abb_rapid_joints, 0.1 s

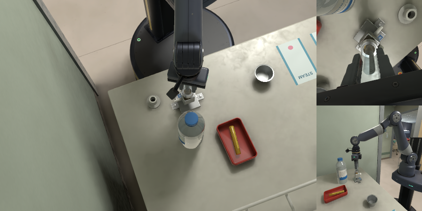R joints 37 36 77 0 67 -167, 452 -294 133, 0 0 -100, -76 -65 0, 29. Torso joints 547. Camera 794 -548 1222, -30 13 -95, 57 82 -7
MoveAbsJ [36.8,36.2,76.6,-0.2,67.1,-167.2], vmax, fine, tool0;
g_MoveTo 28.6;
Set_torso [547.3];

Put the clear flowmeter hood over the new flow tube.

MoveAbsJ [36.9,36.4,76.9,-0.2,66.5,-167.3], vmax, fine, tool0;
g_MoveTo 0.0;
